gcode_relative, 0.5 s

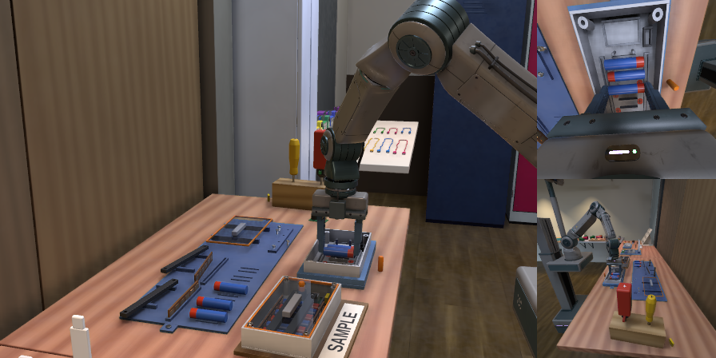R 500 -242 36, 0 0 -100, -100 6 0, 64. Base. Camera 399 915 470, 21 -95 -24, -98 -21 0

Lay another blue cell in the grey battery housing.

G91 G1 X0.1 Y0.1 Z-13.5 A0.0 B0.0 C0.0 S53.9
